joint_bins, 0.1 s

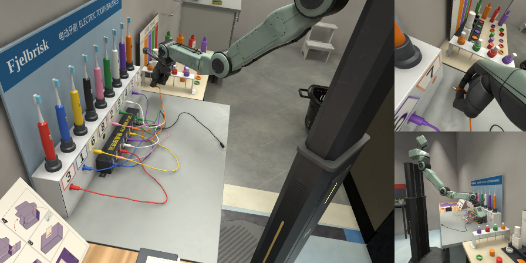R joints -4 36 50 -9 -64 65, 783 49 98, 3 40 -92, 60 -74 -31, 0, tips 24 42 128, 25 67 131, 8 54 76, -13 52 67. Torso joints 793. Base. Camera -314 815 844, 55 -58 -60, -66 -75 11

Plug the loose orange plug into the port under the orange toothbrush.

128 130 124 128 128 130 0 128 128 128 128 128 128 128 128 128 128 128 128 128 128 128 128
